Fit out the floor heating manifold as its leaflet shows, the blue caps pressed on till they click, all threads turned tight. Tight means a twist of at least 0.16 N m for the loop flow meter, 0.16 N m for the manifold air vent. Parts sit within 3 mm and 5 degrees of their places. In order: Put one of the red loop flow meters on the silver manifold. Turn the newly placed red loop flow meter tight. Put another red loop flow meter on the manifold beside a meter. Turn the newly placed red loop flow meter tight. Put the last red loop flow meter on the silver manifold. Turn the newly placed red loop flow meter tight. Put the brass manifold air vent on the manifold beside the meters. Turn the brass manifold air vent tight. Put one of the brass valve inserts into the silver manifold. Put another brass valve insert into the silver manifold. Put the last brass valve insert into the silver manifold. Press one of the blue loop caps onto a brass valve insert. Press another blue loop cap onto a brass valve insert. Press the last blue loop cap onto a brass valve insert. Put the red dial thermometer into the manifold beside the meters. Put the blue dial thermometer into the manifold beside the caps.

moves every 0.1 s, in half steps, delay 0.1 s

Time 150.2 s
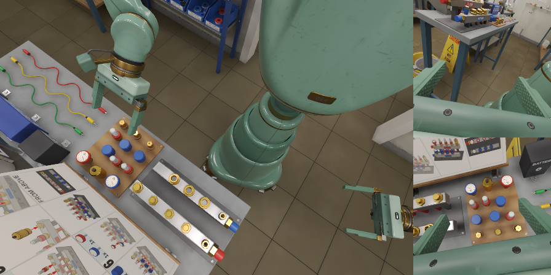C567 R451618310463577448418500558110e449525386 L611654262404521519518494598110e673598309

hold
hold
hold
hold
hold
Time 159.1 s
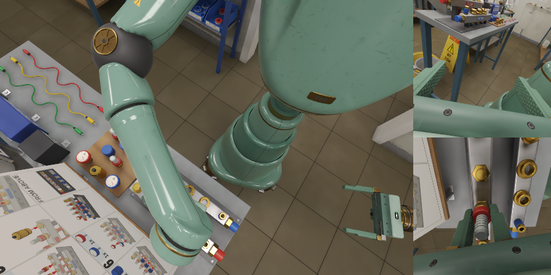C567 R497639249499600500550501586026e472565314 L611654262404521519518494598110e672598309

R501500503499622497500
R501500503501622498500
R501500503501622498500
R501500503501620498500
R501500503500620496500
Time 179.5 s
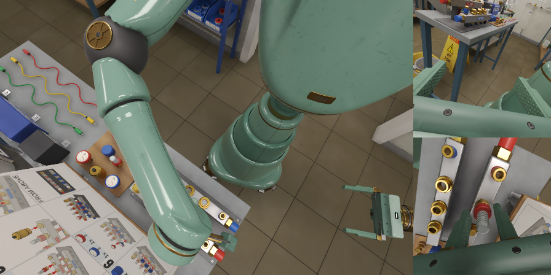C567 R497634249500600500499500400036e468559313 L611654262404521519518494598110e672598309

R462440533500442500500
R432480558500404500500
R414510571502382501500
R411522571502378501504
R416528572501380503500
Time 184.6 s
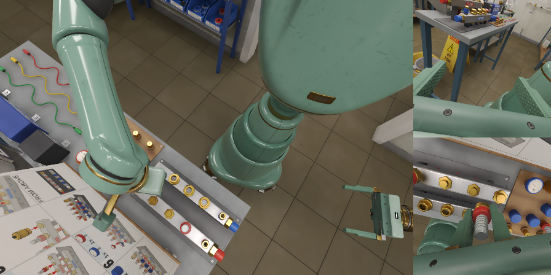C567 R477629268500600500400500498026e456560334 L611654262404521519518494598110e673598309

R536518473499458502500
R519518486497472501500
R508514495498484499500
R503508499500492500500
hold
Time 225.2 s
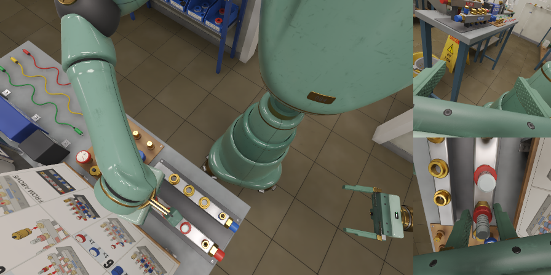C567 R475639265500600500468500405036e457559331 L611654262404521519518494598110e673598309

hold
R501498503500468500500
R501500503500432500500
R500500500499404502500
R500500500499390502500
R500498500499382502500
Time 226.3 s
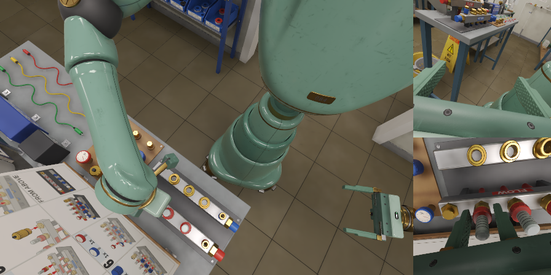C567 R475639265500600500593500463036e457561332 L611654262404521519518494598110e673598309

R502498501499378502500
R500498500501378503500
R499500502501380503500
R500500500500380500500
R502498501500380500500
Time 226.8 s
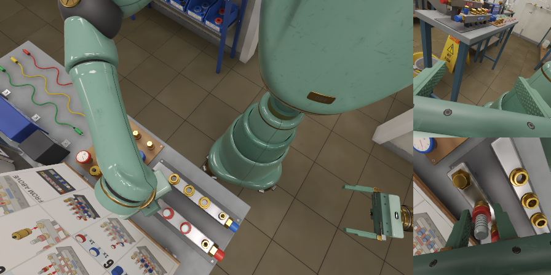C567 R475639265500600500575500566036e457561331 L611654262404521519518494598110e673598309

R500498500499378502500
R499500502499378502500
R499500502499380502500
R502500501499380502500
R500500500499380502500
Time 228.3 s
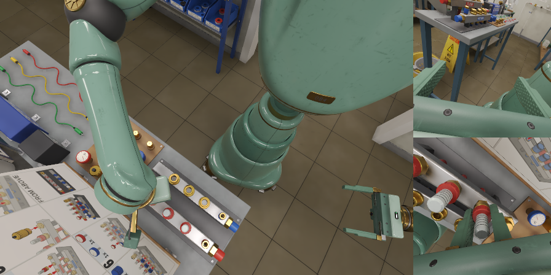C567 R475639265500600500403500475026e458563333 L611654262404521519518494598110e673598309

hold
R503498499500532500500e498492496
R503498499501566498500
R503498499499596497500
R503498499498612499500
R500498500499620497500
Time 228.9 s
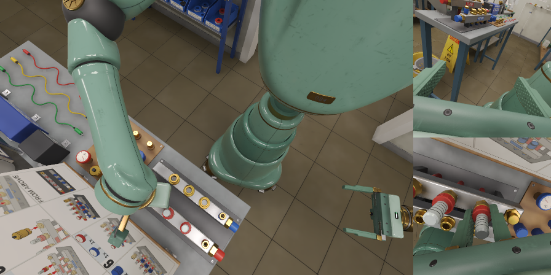C567 R475639265499600500404499527026e458562332 L611654262404521519518494598110e673598309

R500498500499622497500
R500498500498622499500
R500498500498620499500
R500498500498620499500
R500498500498622499500
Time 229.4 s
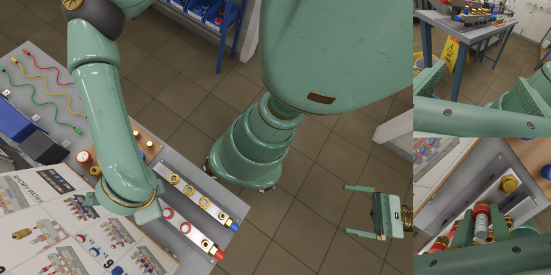C567 R475639265500600500480500598026e458562332 L611654262404521519518494598110e673598309

R499498502498622499500
R499498502498622499500e497492498
R501498503500620500500
R501498503501620498500
R501498503501622498500
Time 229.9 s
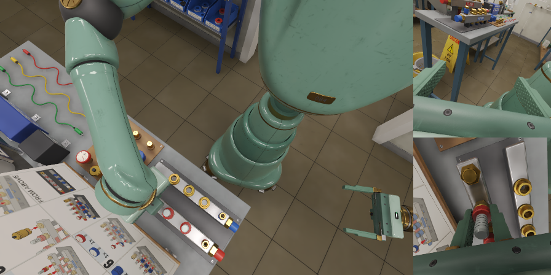C567 R475639265500600500572500570026e457561331 L611654262404521519518494598110e673598309

R501498503501620498500
R501498503499620497500
R502498504499620497500
R502498504499622497500
R502498504499622497500
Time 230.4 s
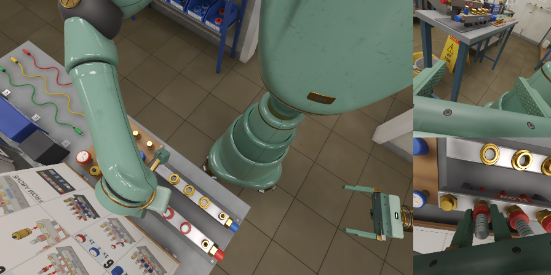C567 R475639265499600500594501467026e457561331 L611654262404521519518494598110e673598309

R502498504499620497500
R503498502499620497500e498490496
R503498502499620497500
R503498502498616496500
R503498502499588497500
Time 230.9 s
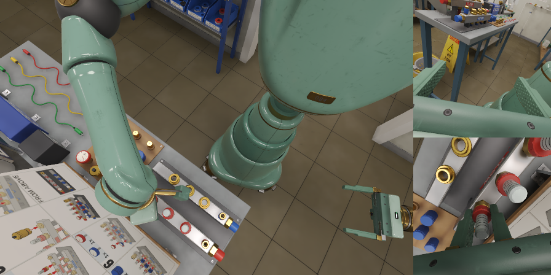C567 R475639265499600501513501401026e457559330 L611654262404521519518494598110e672598309

R503498502498554499510
R504498500498524499500
hold
hold
hold
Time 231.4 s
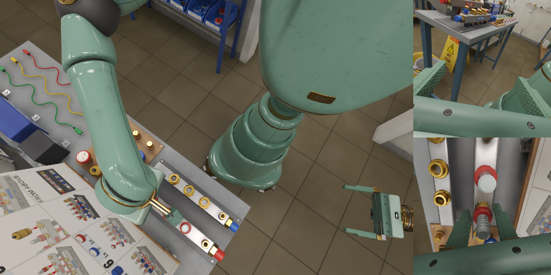C567 R475639265500600500468500405036e457559331 L611654262404521519518494598110e673598309

R499500502
hold
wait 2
R500500500500470500500
R500498500500436500500
R502498501499408502500
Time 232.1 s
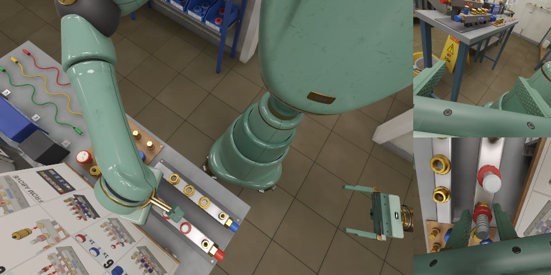C567 R475639265500600500490500401036e457559331 L611654262404521519518494598110e672598309

R502500501499392502500
R500500500501384503500
R500498500501382503500
R500498500500384500500
R499500502500384500500
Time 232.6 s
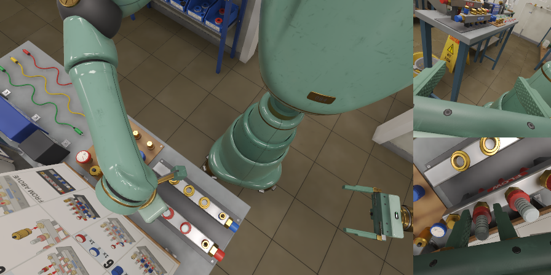C567 R476639265500600500574500432036e457560331 L611654262404521519518494598110e672598309

R499500502499382502500
R500500500499382502500
R500498500501382503500
R500498500501382503500
R502500501500382500500
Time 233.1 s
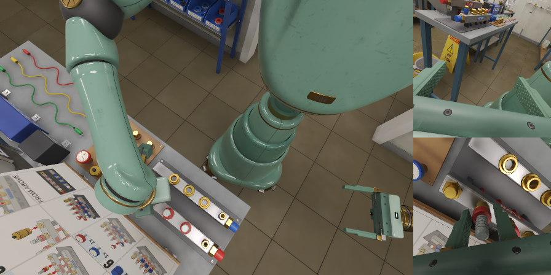C567 R475639265500600500595500532036e458561332 L611654262404521519518494598110e673598309

R502500501500382500500e498496499
R499500502499384502500
R498498499499384502500
R500500500499382502500
R502500501499382502500
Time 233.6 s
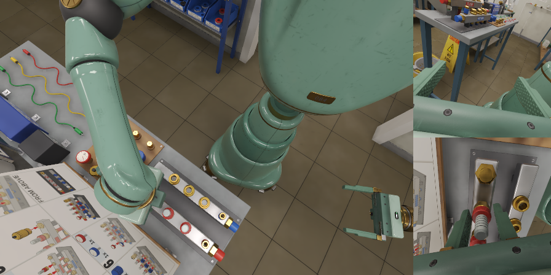C567 R475639265500600500517500599036e457561332 L611654262404521519518494598110e673598309

R501500503499382502500
R499498502501388503500
R500498500502416501500
R501500498500450500464
R500500500498478499500
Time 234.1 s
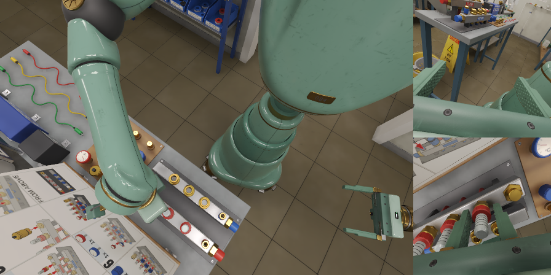C567 R475639265500600501432500573036e458562332 L611654262404521519518494598110e673598309

hold
R500498500500500500500
R500498500500500500500
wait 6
R500498500500532500500
R500498500500566500500
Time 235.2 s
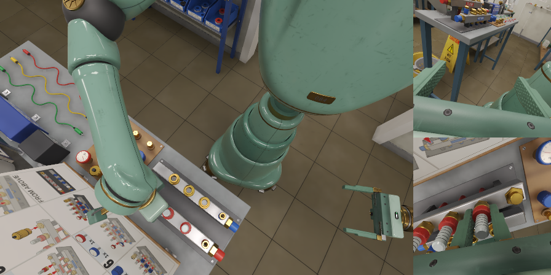C567 R475639265500600500429500571026e458562332 L611654262404521519518494598110e673598309

R500498500500594500500
R500498500498610499500
R499498502498620499500
R499498502499622497500
R501498503499622497500e497490498
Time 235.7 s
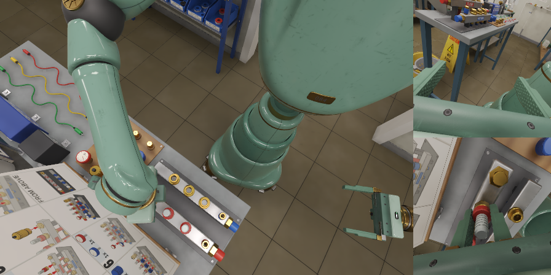C567 R475639265500600500504500600026e458562332 L611654262404521519518494598110e673598309

R501498503500622500500
R501498503501622498500
R501498503501620498500
R501498503501620498500
R501498503501620498500
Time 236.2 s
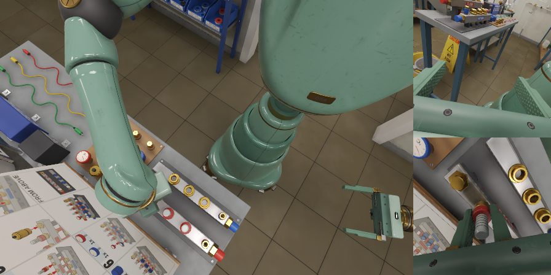C567 R475639265500600499591501540026e457561331 L611654262404521519518494598110e672598309

R502498504501620498500
R502498504499620497500
R502498504499620497500
R502498504499622497500
R503498502499622497500
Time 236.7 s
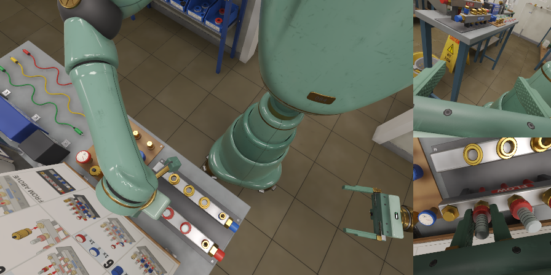C567 R475639265499600500578501437026e457561331 L611654262404521519518494598110e672598309

R502498501499618497500
R502498501499590497500e497492498
R499498502498558499500
R499498502500528500500
hold
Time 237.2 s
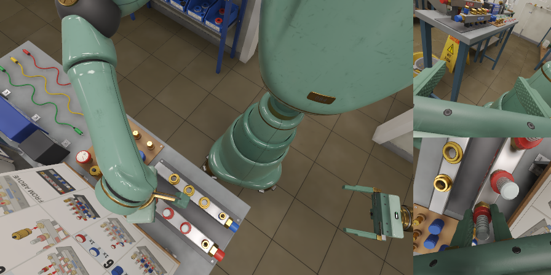C567 R475639265500600500503500400027e457559331 L611654262404521519518494598110e673598309

hold
R499498502500502500510
hold
hold
hold
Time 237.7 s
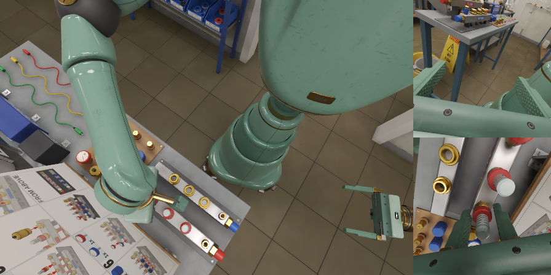C567 R475639265500600500499500400036e457559331 L611654262404521519518494598110e673598309

hold
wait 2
R502484501
R502462501
R500434500
R496420502500496500504
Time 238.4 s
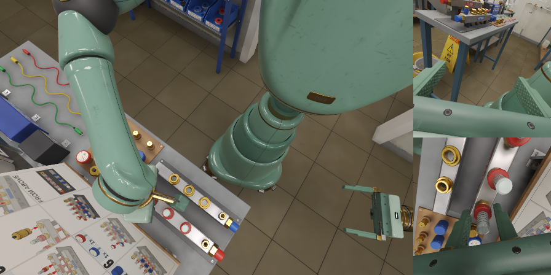C567 R475636265500600500499500400036e456558331 L611654262404521519518494598110e673598309

R475440513500484500500
R452474524500470500505
R436504530502462501500
R432522532502462501504
R432530532500462500500
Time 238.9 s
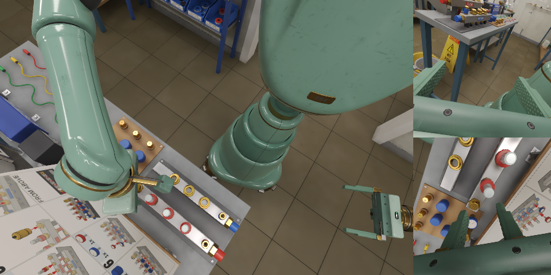C567 R465625270500600500521500402048e451552340 L611654262404521519518494598110e673598309

R435534532500462500500
R435534532499462502500
R435534532499462502500
R435536532499462502500
R437536531502462501500
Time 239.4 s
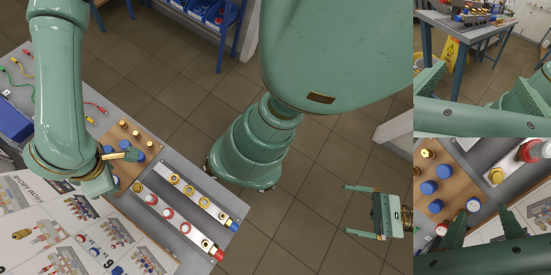C567 R448635278500600500553500415048e450554346 L611654262404521519518494598110e673598309

R437536531501462503500
R437536531499462502500
R447532528499468502500
R458524521500474500500
R471516515500482500500
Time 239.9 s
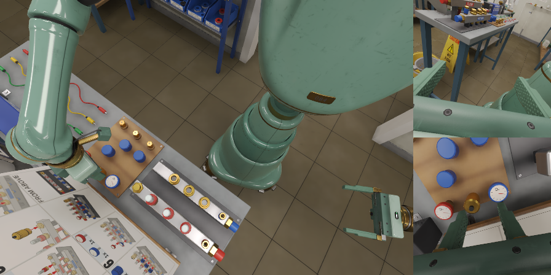C567 R433643285500600500575500434048e450556348 L611654262404521519518494598110e673598309

R482510510499488502500
R491504503
hold
hold
hold
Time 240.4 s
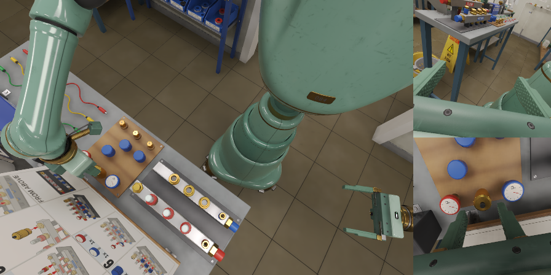C567 R429646287500600500581500442048e451558348 L611654262404521519518494598110e673598309

R502500501
R502502501
R500516500
R498532499502498501500
R497544501
R500546500500500500500
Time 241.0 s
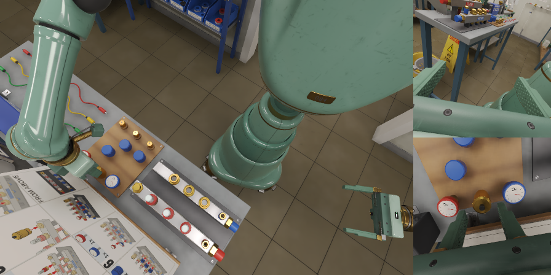C567 R429649287500600500582500442048e452560346 L611654262404521519518494598110e673598309

R502538501
R501526503
R500514500
R500504500
hold
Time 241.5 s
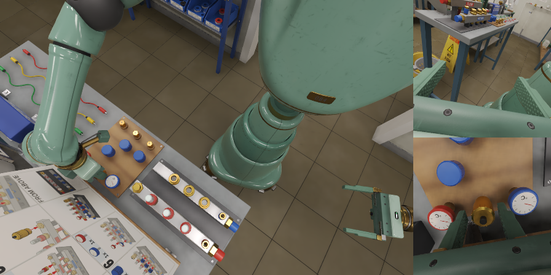C567 R429658287500600500582500442048e455565343 L611654262404521519518494598110e673598309

R500498500500500500460
R500500500500500500460
R500500500500500500467
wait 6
R500502500
hold
hold
R500482500
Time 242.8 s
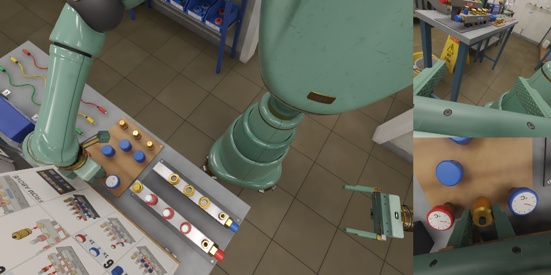C567 R429658287500600500582500442033e455565342 L611654262404521519518494598110e673598309

R500462500500492500500
R504452500500456500500
R511452502500418500500e483468520
R516456505502398501500
R522460507502394501500
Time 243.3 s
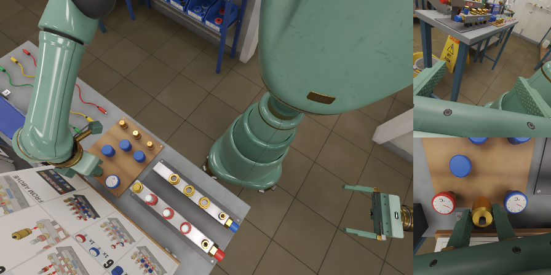C567 R430650287500600500595500470033e452560347 L611654262404521519518494598110e673598309

R528466508500394500500
R531468508500394500500
R534470506502394501500
R537474505502394501500
R538476503500394500500
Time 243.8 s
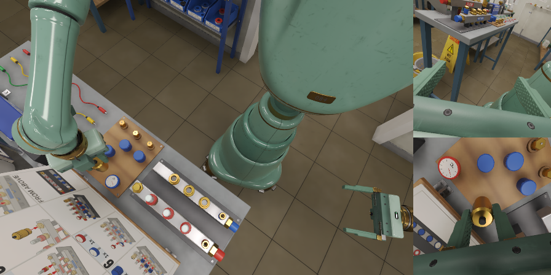C567 R437641289499600500578500562033e449554353 L611654262404521519518494598110e672598309

R539476502500394500500
R539478499502396501500
R539480499502394501500
R539480494500394500500
R541480491500396500500
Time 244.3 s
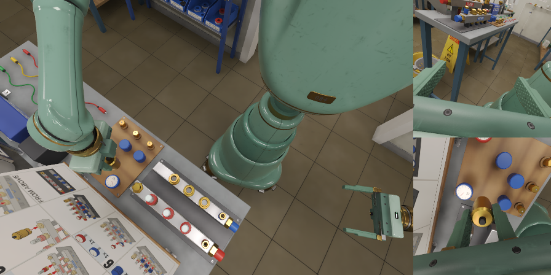C567 R448635289499600500483500599033e448552356 L611654262404521519518494598110e672598309

R541480488500396500500e499496490
R540482485500394500500e500498486
R536484481500394500500
R536484478500396500500
R530484476500404500500
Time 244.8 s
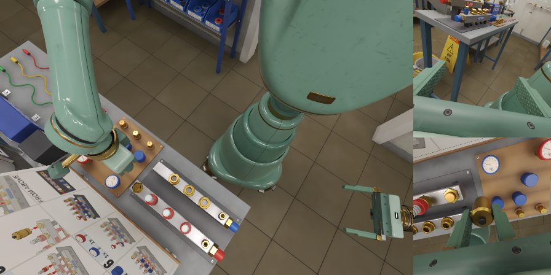C567 R458631286500600500414500550033e448552354 L611654262404521519518494598110e673599309

R525486476500414500500
R515490481500436500500
R509494487500460500500
R504496493500480500500
hold
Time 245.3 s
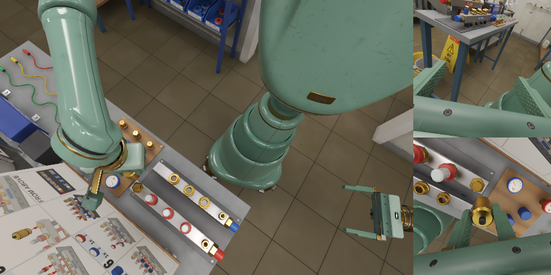C567 R463628280500600500401500486033e449554349 L611654262404521519518494598110e673599309

hold
hold
R504498483
R508500465
R507508464
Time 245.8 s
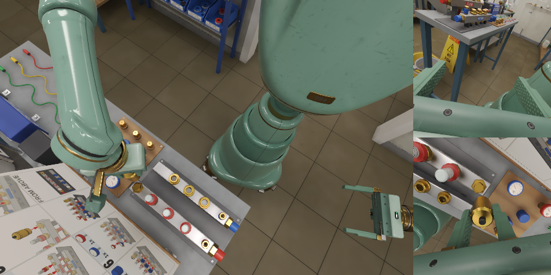C567 R463628279501600500402501482033e450555347 L611654262404521519518494598110e673599309

R505518477501500503500
R502522489
R501522498
hold
R501504503
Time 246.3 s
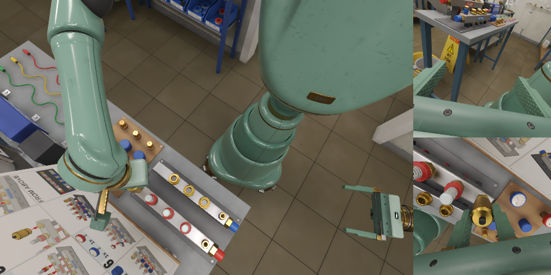C567 R464632273499600501402500482033e453559342 L611654262404521519518494598110e673599309

hold
hold
R501504503500532500500
R501504503500566500500
R501504503498596499500
R501504503498612499500
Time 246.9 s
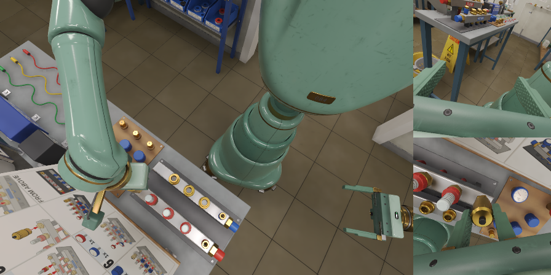C567 R464632273499600501400499505033e453559341 L611654262404521519518494598110e673599309

R500504504499620497500
R500504504499622497500
R500504504499624497500
R500504504499624497500e497490501
R501502506499622497500
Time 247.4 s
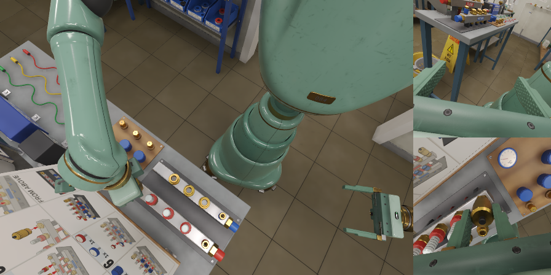C567 R464632273499600500455499589033e452558342 L611654262404521519518494598110e673599309

R502502504499622497500
R502502504498622496500
R502502504497622498500
R502502504498624499500
R502502504498624499500
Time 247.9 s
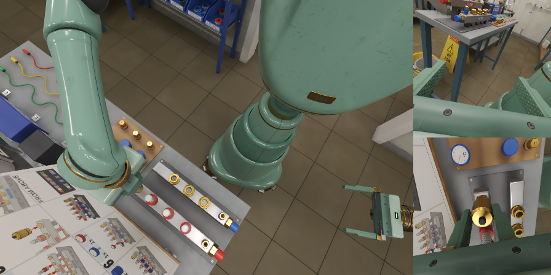C567 R464632273500600500569500573033e452556342 L611654262404521519518494598110e672598309

R503502502498622499500
R503502502498622499500
R503502502498622499500
R503502502499622497500
R503502502499622497500
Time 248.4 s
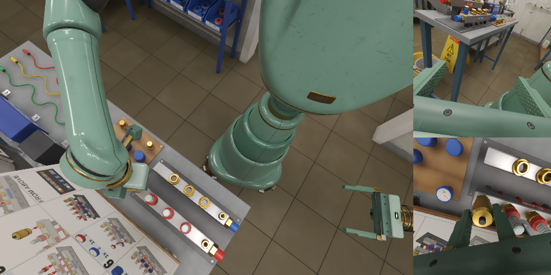C567 R464632274499600500598501482033e452556342 L611654262404521519518494598110e672598309

R504502500499622497500
R504502500499622497500e498492496
R503502499497620498500
R503502499497620498500
R503500499497616498500
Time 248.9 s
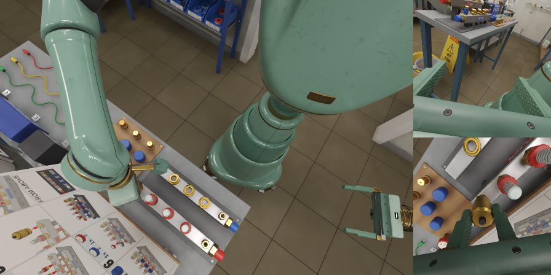C567 R464632273499600501528501404033e452555340 L611654262404521519518494598110e673598309

R503500499497588498500
R502502501497554498510
R502502501498526499500
hold
hold
